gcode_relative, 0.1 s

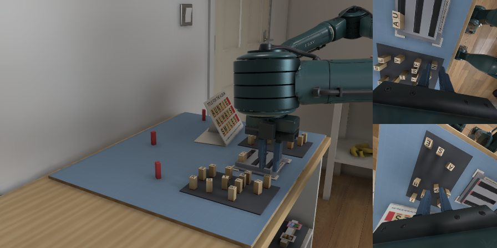R 474 -162 877, 1 0 -100, -61 79 0, 21. L 383 117 871, 0 0 -100, -100 -1 0, 21. Base. Camera 152 860 1222, 50 -81 -31, -85 -52 -1

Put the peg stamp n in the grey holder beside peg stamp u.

T1 G91 G1 X-0.5 Y-3.9 Z0.7 A-0.1 B0.2 C-1.1 S20.8
